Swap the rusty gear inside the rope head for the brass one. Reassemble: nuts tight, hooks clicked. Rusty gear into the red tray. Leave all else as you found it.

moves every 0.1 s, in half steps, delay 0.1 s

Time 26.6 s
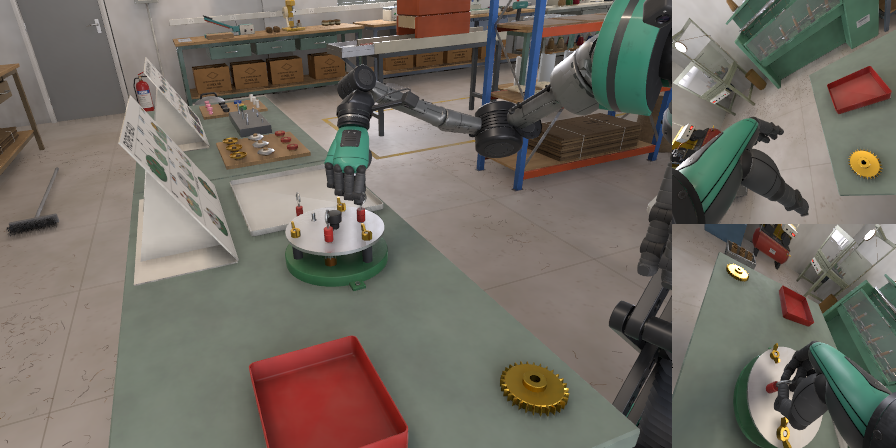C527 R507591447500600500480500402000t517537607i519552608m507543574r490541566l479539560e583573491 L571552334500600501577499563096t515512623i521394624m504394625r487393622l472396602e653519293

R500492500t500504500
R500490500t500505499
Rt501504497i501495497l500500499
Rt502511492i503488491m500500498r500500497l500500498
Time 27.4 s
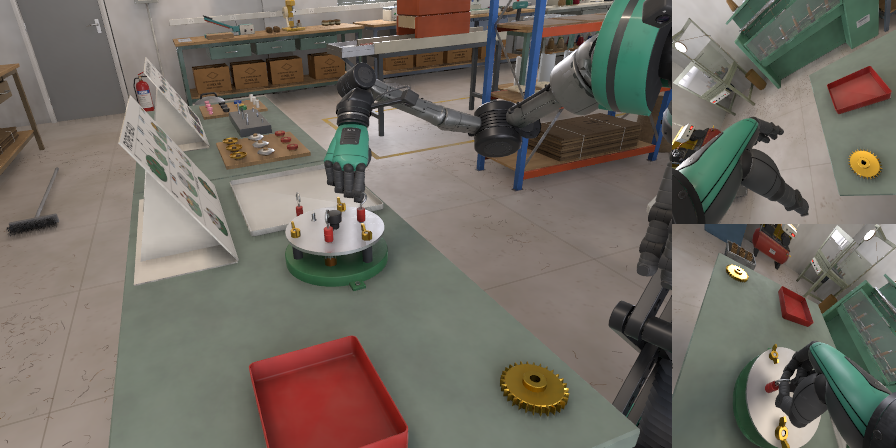C527 R507590447500600500480500402000t517540607i519551608m507543571r490541563l479539557e582573491 L571552334500600501577499563096t515512623i521394624m504394625r487393622l472396602e653519293

R500484500i505480483m500500497r500500497l500500498
R502482499t504520485m500500497r500500497l500500498
R502480499t501505497i501497497m500500497l500500498
R502486499m500501499r499501499l500501499
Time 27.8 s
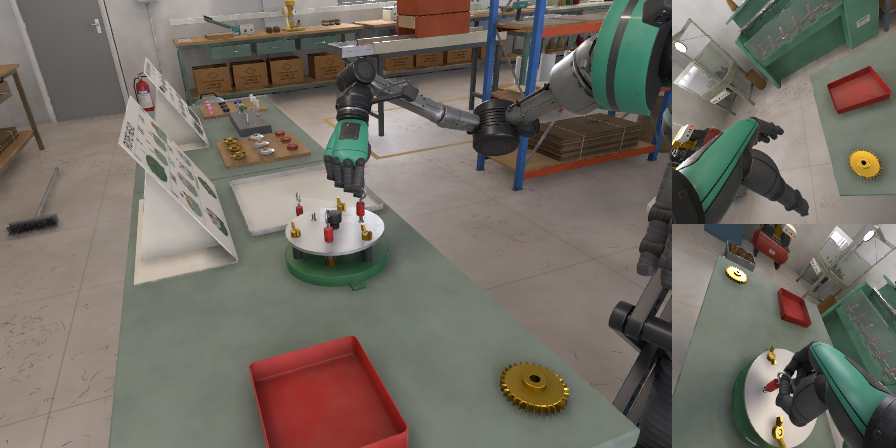C527 R507587447500600500480500402000t517542606i520549608m507543567r490541559l479540554e582572491 L571552334500600501577499563096t515512623i521394624m504394625r487393622l472396602e653519293

R500486504499508498500t501507496i501495496m499501501r499501501l500501501
R500490509499520498500t503517489i503485488m499501501r500501501
R503494519500530500500t504519487i504482486m500501499r500501499l500501499
R504498532500534500500i504483486m500501498r500501498
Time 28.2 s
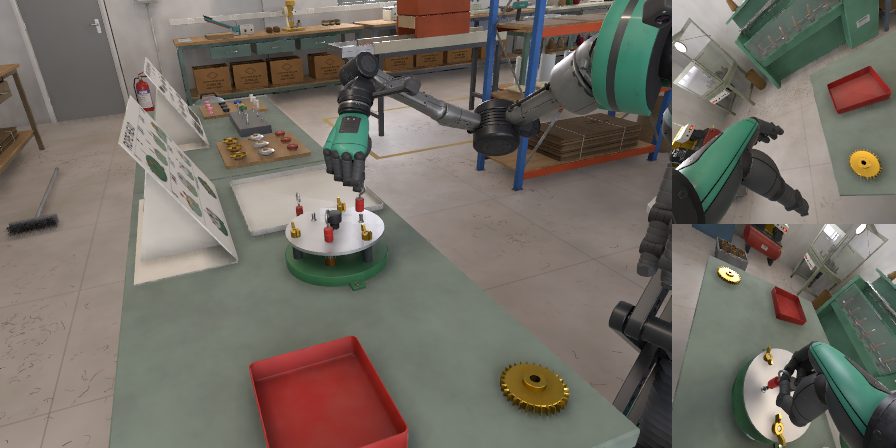C527 R507585449500600500469500405000t517542606i519551608m506544566r490542559l478541554e583573491 L571552334501600501577499563096t515512623i521394624m504394625r487393622l472396602e653519293

R503500544500534500500t503515490i503486489m500500497r500501497l500501498
R504504553500534500500t503511492i503490492m500500497l500501498
R504510562500534500500t502507495i502493495r500501498
R505514568500534500500t501503497i501497497m500501497r500501498l500501498
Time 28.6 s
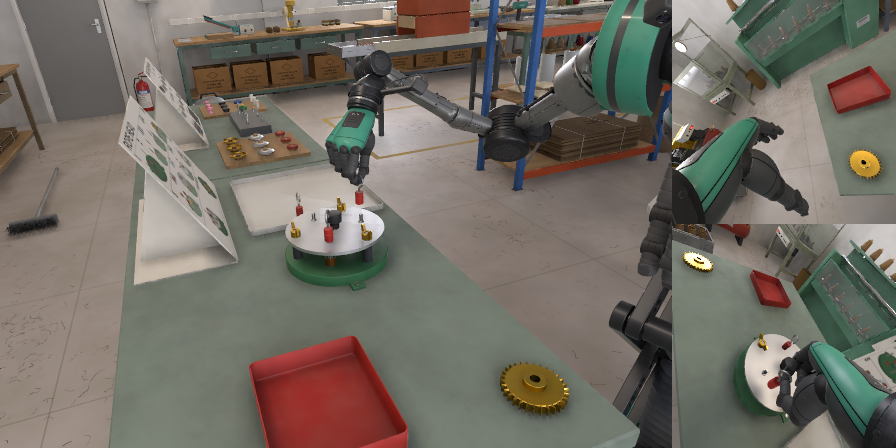C527 R508586458500600499449499414000t517542606i519551608m506545563r490543556l478542551e588576492 L571552334500600501577499563096t515512623i521394624m504394625r487393622l472396602e653519293

R503516573502534499500t501499499i501500499
R503520578502534499500i501501499m500500501r500500501l501499501
R504522580503534501500m500499504r500499503l501498503
R504524580501534502500m500499505r500499504l501498503
